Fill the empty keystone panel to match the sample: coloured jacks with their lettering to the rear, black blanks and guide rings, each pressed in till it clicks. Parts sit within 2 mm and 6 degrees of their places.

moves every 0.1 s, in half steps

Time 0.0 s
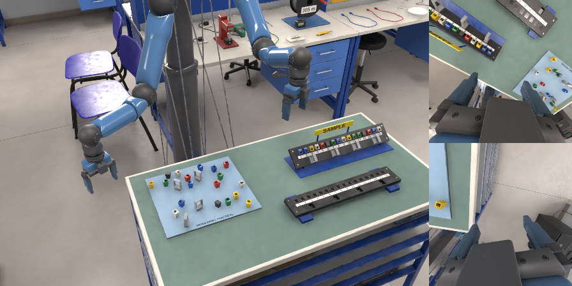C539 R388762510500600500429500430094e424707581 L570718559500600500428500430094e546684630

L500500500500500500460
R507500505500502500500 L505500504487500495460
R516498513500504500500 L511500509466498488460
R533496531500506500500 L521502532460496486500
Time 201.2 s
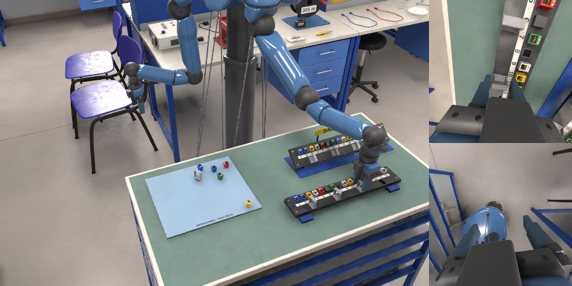C539 R389794688500600500448500585094e465754705 L634774518500600500462501592041e587717583

L496452499
L484456501498500500500
L462470506494500497491
L435478509491498494500
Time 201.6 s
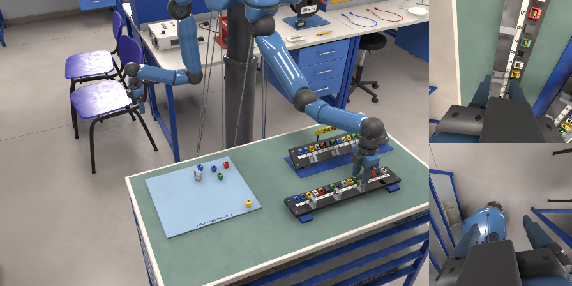C539 R389794688500600500448500585094e465754705 L630765518502600497462503592041e584720584

L410488513487496494500
L390496515485496493500
L379500518487496496500
L375504519488496498500
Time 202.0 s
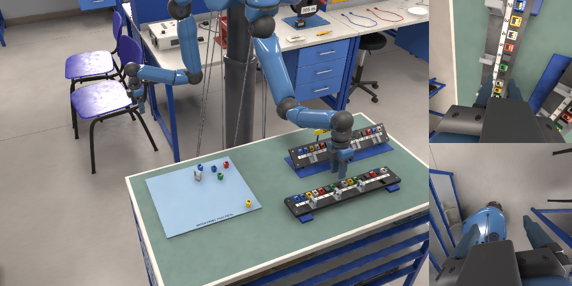C539 R389794688500600500448500585094e465754705 L607763521507599487460515590032e569736594

L375508521490496500500
L375510521491496503500
L375512519493496505500
L373512520495496507500
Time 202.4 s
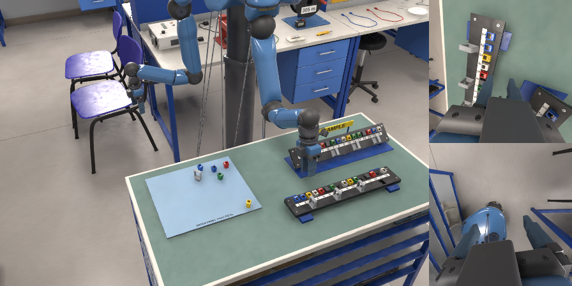C539 R389794688500600500448500585094e465754705 L580765525507598480457521588032e555745605

L373512520497496508500
L373512520499496508500
L372512522500496510500
L372510522500496510500
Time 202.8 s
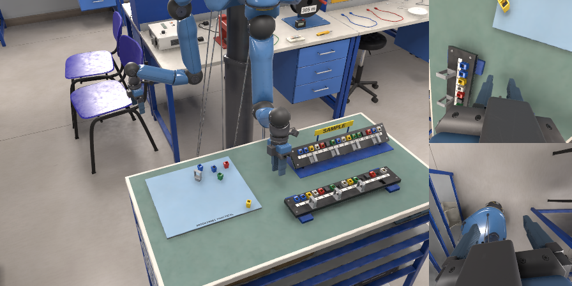C539 R389794688500600500448500585094e465754705 L552767530502598478453520586032e546749612

L373510520500496510500
L373508520500498510500
L372506522502498511500
L372506522503496509500
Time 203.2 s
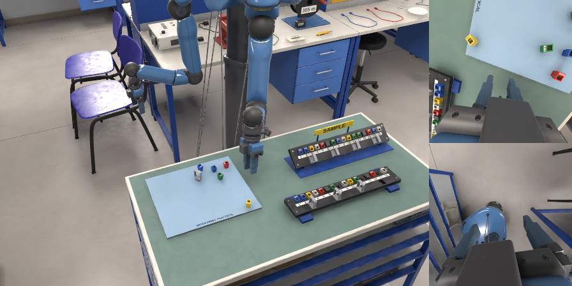C539 R389794688500600500448500585094e465754705 L528769534497598478450517585032e539751616

L370506522505496509500
L370504522505496509500
L373502520505496507500
L372500522507496507500
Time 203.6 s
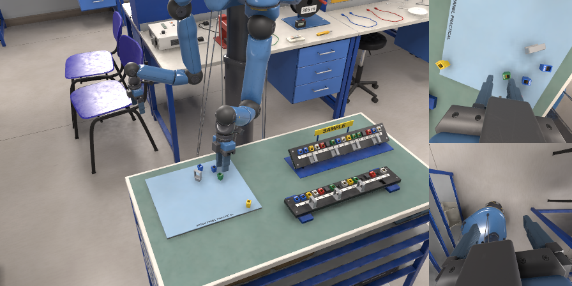C539 R389794688500600500448500585094e465754705 L497770540492598481446512583032e531749615

L380500522507498505500
L399500519508498503500
L425500513506498501500
L452500510506498499500
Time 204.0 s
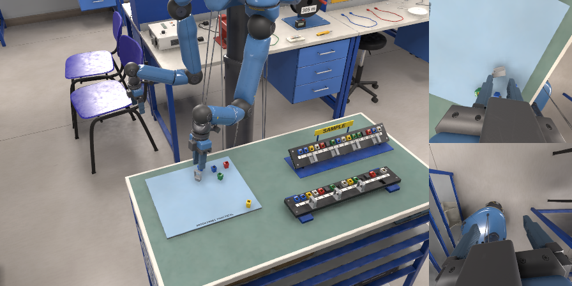C539 R389794688500600500448500585094e465754705 L475770544491599486444507583032e522746611

L475500506506498499500
L489498502
hold
hold
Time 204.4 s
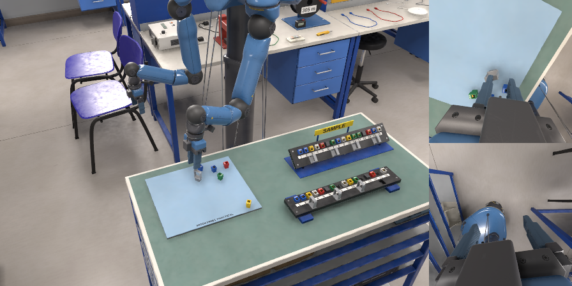C539 R389794688500600500448500585094e465754705 L472770545492599489443505582032e520745610

L500500500
B495504500
B485511500
B474518500
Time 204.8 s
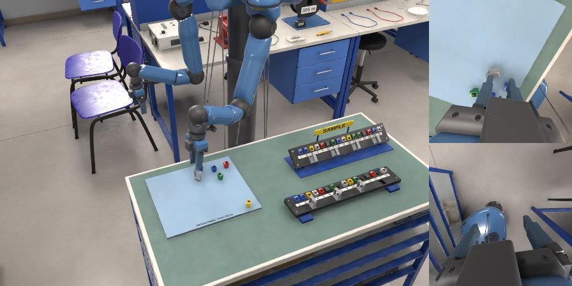C539 R393794689501600501448500585094e468754706 L475771546492599489443505582032e523745611

B467521501
B467522501
B474518501
B485510500
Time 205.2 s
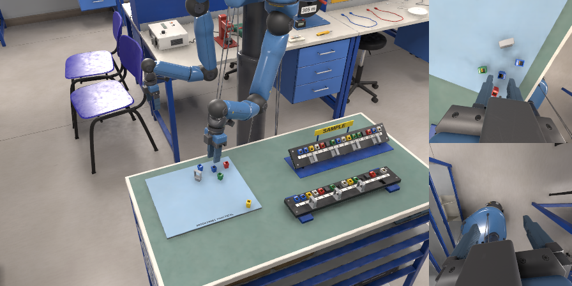C539 R410793696499600500447500585094e483754712 L493769553491599488443504582032e538745617

hold
hold
hold
hold
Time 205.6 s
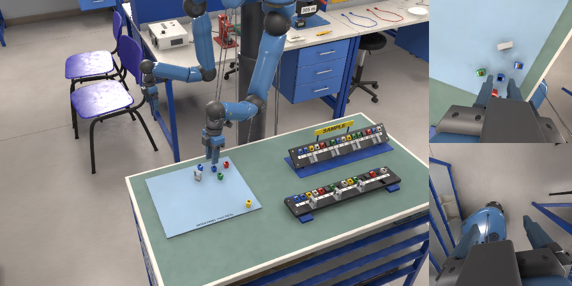C539 R407794695500600500448500585094e484754712 L490770552492599489443505582032e539745618

hold
hold
hold
hold
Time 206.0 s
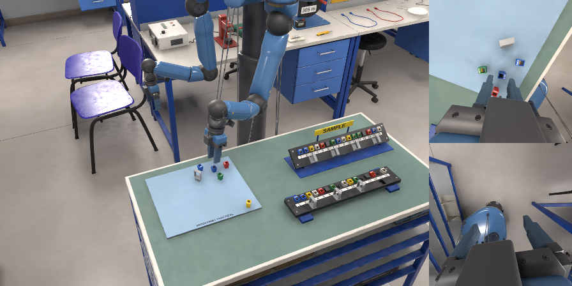C539 R409793695500600500447500585094e484754713 L492770553491599489443504582032e539745618

hold
hold
L502514502505500497500
L501528504507500493500
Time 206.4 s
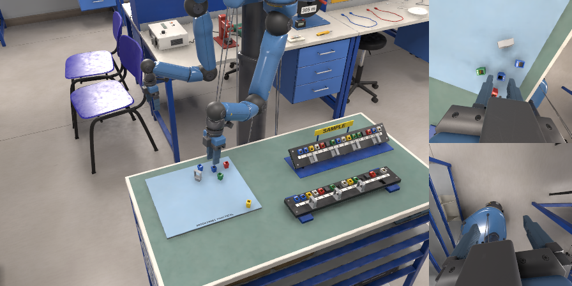C539 R408794695500600500448500585094e484754712 L491772553493599491443504582032e539745618

L501538506512500492500
L501540504514500490500
L502536502512500492500
L500530502505500495500
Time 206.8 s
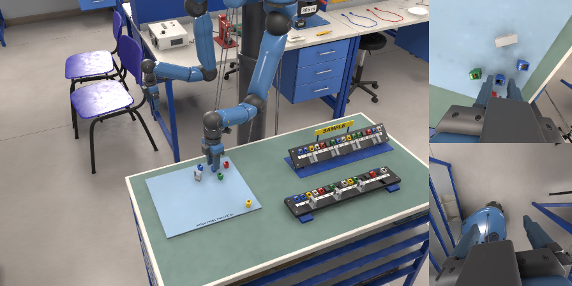C539 R408794695500600500448500585094e484754713 L491780554500600500443500583032e537744616

L502520502502500498500
L502510502500500500468
hold
hold
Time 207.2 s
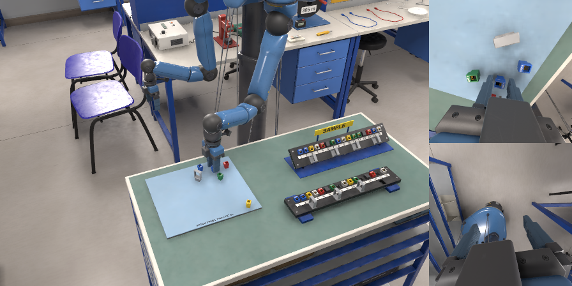C539 R408794695500600500448500585094e484754713 L491783554500600500443500582032e537744616

hold
hold
L500500500
hold
L500498500
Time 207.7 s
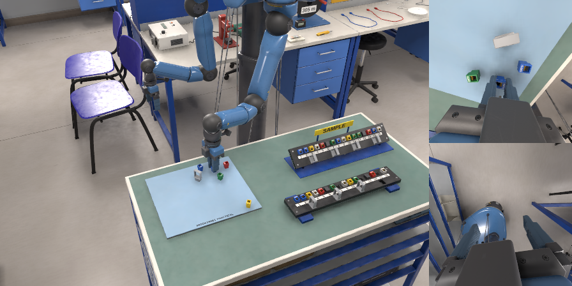C539 R408794695500600500448500585094e484754713 L491783554500600500443500582020e537744616

L500492500
L498480498493500505500
L499470494486500512500
L510464492486502512500
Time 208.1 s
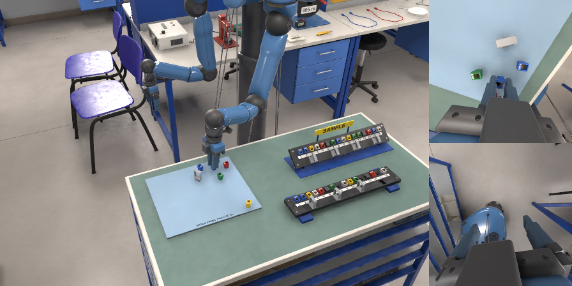C539 R408794695500600500448500585094e484754713 L491778553495600493444503583020e539745618

L523460484489502506500
L546466470491502503500
L570474458492502501500
L590482453494504499500
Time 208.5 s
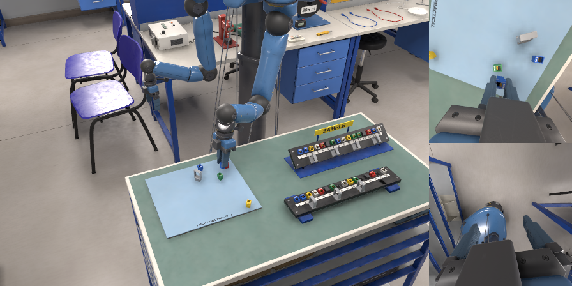C539 R408794695500600500447500585094e484754713 L503771546492599486445507583020e543746617

L604486451494506497500
L612490453497506495500
L613494457497504493500
L612496461497504493500
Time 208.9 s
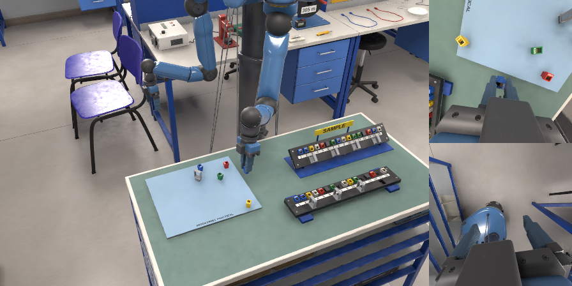C539 R408794695500600500448500585094e484754712 L524769537494599485449510585020e551746614

L614496465497504493500
L615498468499504494500
L617500472499506492500
L616500474499506492500
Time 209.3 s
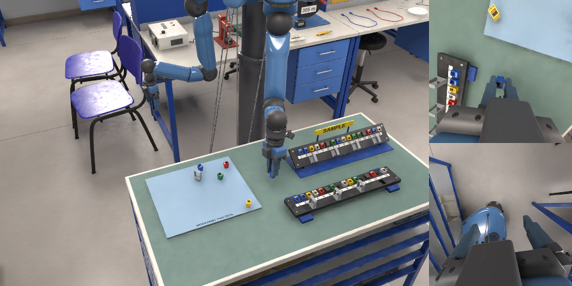C539 R408794695500600500448500585094e484754713 L553769529499599484453514587020e559745611

L616498476501504494500
L617498480503504494500
L617500482503504494500
L619500484505504495500
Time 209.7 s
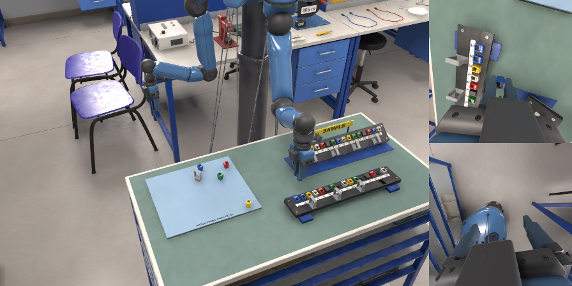C539 R408794695500600500448500585094e484754713 L576769525501599486456513589020e568743606

L618502486507506495500
L618502488509506497500
L614504490510504500500
L597506493510504500500
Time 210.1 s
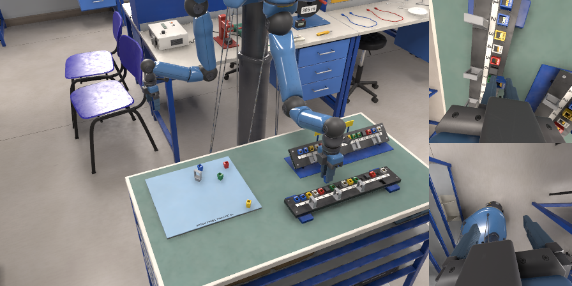C539 R408794695500600500448500585094e484754712 L604770522501600493460507592020e579737599

L576508495510504502500
L549512498510502502500
L529514499508502501500
L512510500
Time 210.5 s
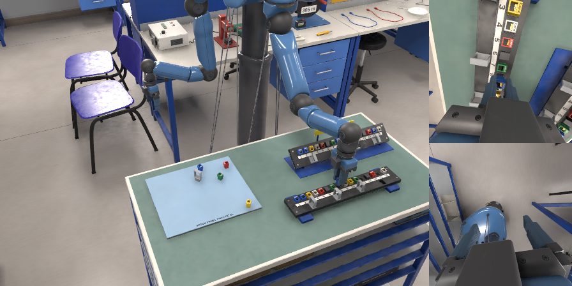C539 R408794695500600500448500585094e484754712 L614773522500600500462500593020e585731594

hold
hold
hold
hold
L500500500
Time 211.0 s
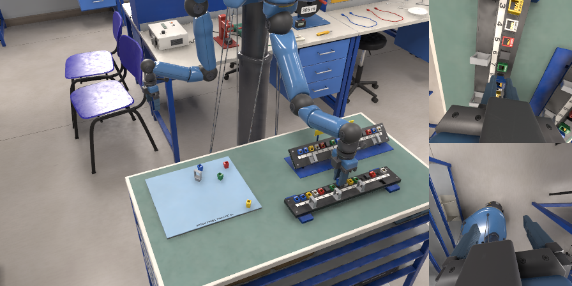C539 R408794695500600500447500585094e484754713 L614773522500600500462500593020e585731594

L500504500
L500508500
L500510500
L500510500
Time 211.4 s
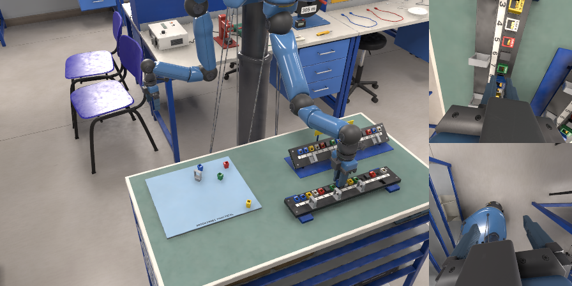C539 R408794695500600500448500585094e484754713 L614775522500600500462500593020e585732595

L500512500
L500512500
L500510500
L500510500
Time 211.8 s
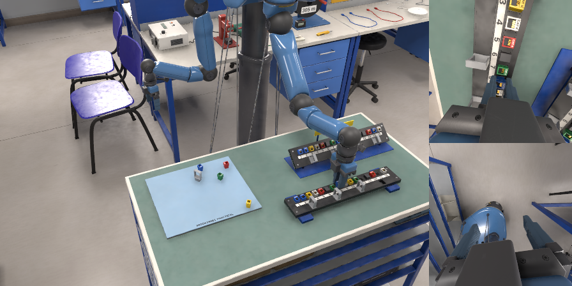C539 R408794695500600500448500585094e484754713 L614777522500600500462500593020e585732595

L500510500
L500510500
L500510500
L500510500
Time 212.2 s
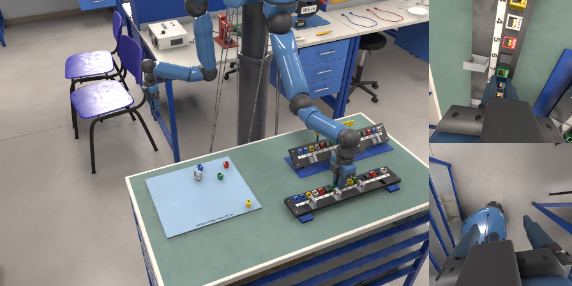C539 R408794695500600500448500585094e484754713 L614779522500600500462500593020e585732595

L500512500
L500518500
L500522500
L500526500
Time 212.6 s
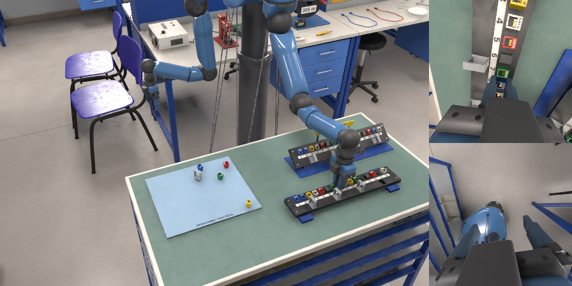C539 R408794696500600500447500585094e484754713 L614780522500600499462501593020e585732595

L501504496
L500504498
hold
hold
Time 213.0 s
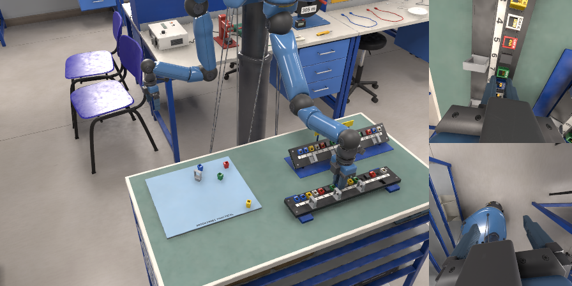C539 R408794695500600500447500585094e484754713 L614780522500600500462499593020e585732595

hold
hold
L500498500
L500494500
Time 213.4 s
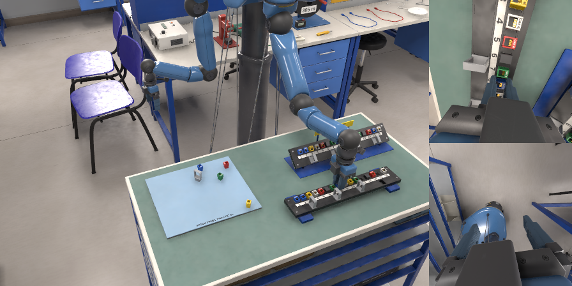C539 R408794695500600500448500585094e484754713 L614780522500600500462500593020e585732595

hold
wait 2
L500498502500500500500
hold
hold
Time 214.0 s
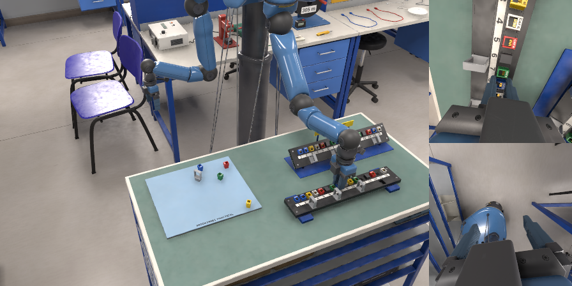C539 R408794695500600500448500585094e484754713 L614780522500600500462500593020e585732595

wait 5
L500498502500500500512
hold
hold
hold
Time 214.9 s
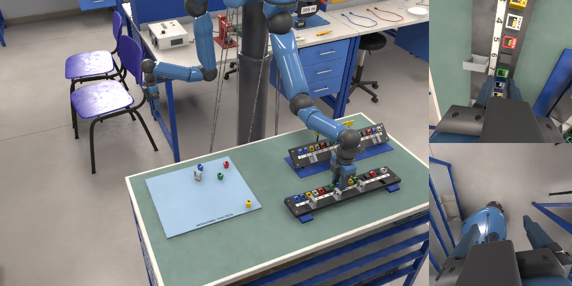C539 R408794695500600500448500585094e484754713 L614779522500600500462500593032e585732595

L500496500
L500480498498500500500
L498466498
L487466502496498497500
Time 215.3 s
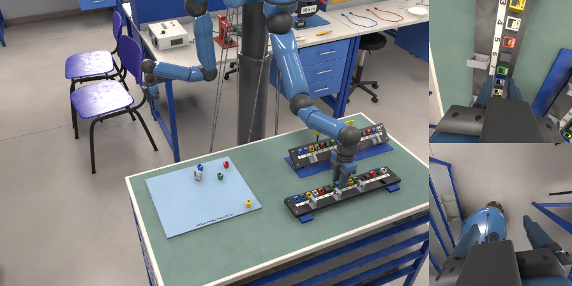C539 R408794695500600500447500585094e484754713 L614775522500600499462501593032e585732595

L469476505494496497500
L442484508492494499500
L417490512492490499500
L398496516492488499500
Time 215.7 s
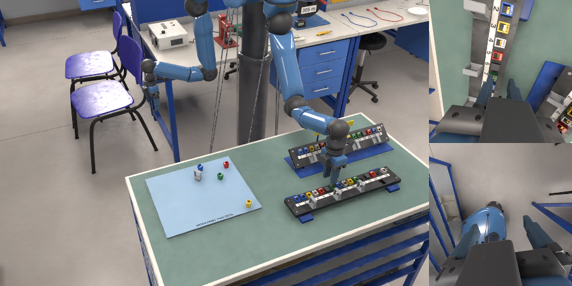C539 R408794695500600500448500585094e484754713 L605771523502600495459506591032e579737600

L385500518492488501500
L381502520493486503500
L381502520495486505500
L381504520497488506500
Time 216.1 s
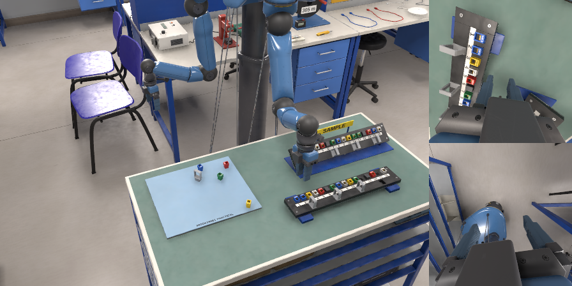C539 R408794695500600500448500585094e484754713 L576771527502599489449511585032e568744608

L378506521499488506500
L378506521501486506500
L380506522501486506500
L380506522501488506500
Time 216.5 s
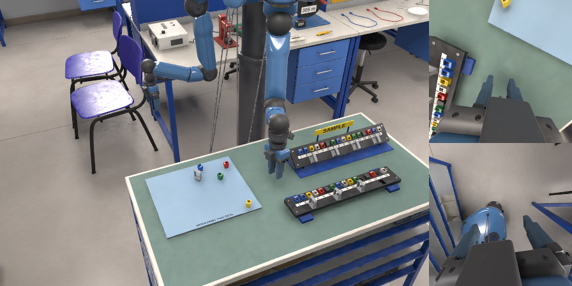C539 R408794695500600500448500585094e484754713 L550773532499599488440509579032e559746612

L380508522501488504500
L380506522503486505500
L380504522503486505500
L381504520505488505500
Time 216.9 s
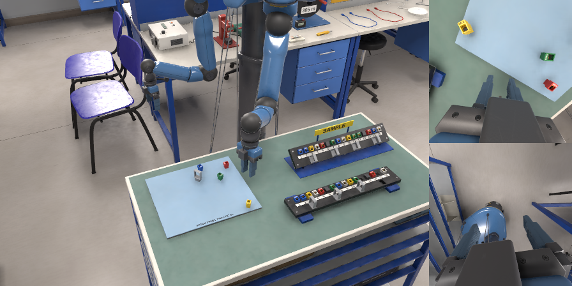C539 R408794695500600500448500585094e484754713 L523774537498599489432506573032e549745613

L385504520508488503500
L402502517506490501500
L426500515506492499500
L453500512508494499500
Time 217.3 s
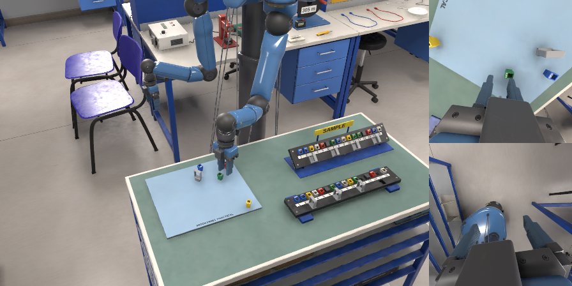C539 R408794695500600500447500585094e484754713 L502775541499600494426503567032e540742610

L472500507509496497500
hold
L498498500
hold
